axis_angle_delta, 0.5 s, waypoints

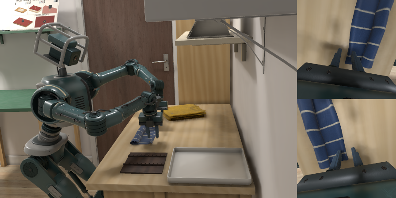R 498 -78 35, 1 26 -97, 100 -1 1, 31. L 493 102 36, 0 -26 -96, -100 0 0, 30. Base. Camera 775 -1588 591, -18 95 -24, 98 17 -6

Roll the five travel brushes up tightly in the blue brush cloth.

right position: -0.8 0.1 -2.3; rotation: 0.46 0.89 0.00 0.5
left position: -1.1 0.1 -2.3; rotation: -0.34 0.91 -0.22 0.1
base: 0.0 0.0 0.0
